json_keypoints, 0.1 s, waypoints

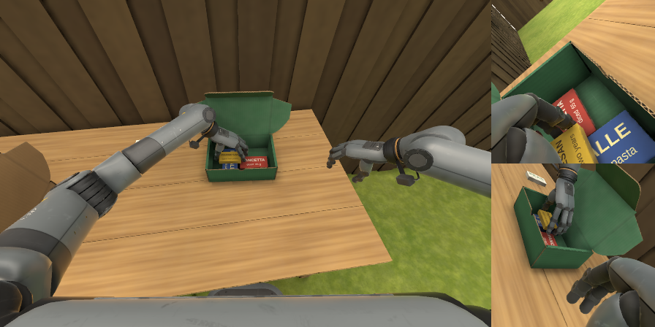R 456 -302 153, 3 4 -100, 70 71 5, 63, tips 17 7 124, 27 87 125, 6 87 125, -16 87 121. L 601 55 42, -1 0 -100, -4 100 0, 92, tips 16 7 124, 29 -102 125, 6 -102 125, -17 -98 121. Base. Head -1 53. Camera 124 -1 640, 60 -1 -80, -1 -100 0
{"right": {"points": [452.5, -307.1, 272.9, 426.9, -331.4, 150.9, 485.6, -272.5, 155.3], "thumb": [16.8, 7.0, 123.8], "index": [27.2, 86.6, 124.7], "middle": [5.6, 86.9, 124.9], "ring": [-16.1, 86.6, 121.1]}, "left": {"points": [601.7, 54.9, 162.0, 598.8, 111.5, 42.1, 603.0, -1.0, 41.8], "thumb": [16.3, 7.0, 123.6], "index": [28.6, -101.7, 124.9], "middle": [5.6, -102.2, 125.0], "ring": [-17.2, -98.5, 121.4]}, "base": [0.0, 0.0, 0.000], "head": [-0.010, 0.931]}

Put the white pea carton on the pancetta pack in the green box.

{"right": {"points": [452.1, -306.4, 273.2, 426.6, -331.7, 151.3, 485.3, -272.1, 155.4], "thumb": [16.9, 6.5, 123.8], "index": [27.1, 86.9, 124.7], "middle": [5.6, 87.7, 124.8], "ring": [-16.2, 86.4, 121.1]}, "left": {"points": [591.7, 54.4, 173.5, 598.7, 112.7, 54.1, 603.0, -2.2, 53.7], "thumb": [17.2, 8.8, 123.8], "index": [28.4, -102.4, 125.1], "middle": [5.6, -103.7, 125.0], "ring": [-18.0, -103.9, 121.3]}, "head": [-0.007, 0.931]}
